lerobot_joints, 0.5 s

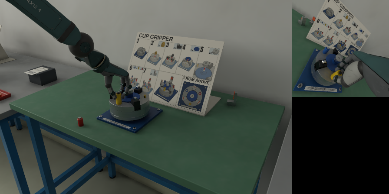R joints -18 23 115 5 2, 579 182 116, 1 2 -100, 96 28 1, 11, tips 16 32 124, 24 57 125, 6 58 125. Torso joints 627. Base. Camera 483 -649 505, 21 88 -43, 97 -24 -3
{"j1.pos": -17.6, "j2.pos": 22.9, "j3.pos": 114.6, "j4.pos": 4.9, "j5.pos": 1.9, "grip.pos": 11, "thumb_x.pos": 15.6, "thumb_y.pos": 31.8, "thumb_z.pos": 123.6, "index_x.pos": 24.0, "index_y.pos": 56.7, "index_z.pos": 125.3, "middle_x.pos": 5.8, "middle_y.pos": 58.0, "middle_z.pos": 124.9, "t1.pos": 626.5, "forward.pos": 0.0, "left.pos": 0.0, "turn_left.pos": 0.0}

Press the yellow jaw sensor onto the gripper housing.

{"j1.pos": -17.7, "j2.pos": 25.3, "j3.pos": 114.6, "j4.pos": 2.7, "j5.pos": 2.0, "grip.pos": 0, "thumb_x.pos": 18.5, "thumb_y.pos": 59.5, "thumb_z.pos": 111.7, "index_x.pos": 21.0, "index_y.pos": 41.8, "index_z.pos": 119.4, "middle_x.pos": 5.6, "middle_y.pos": 44.8, "middle_z.pos": 118.6, "t1.pos": 625.8, "forward.pos": -0.2, "left.pos": 0.0, "turn_left.pos": 0.0}
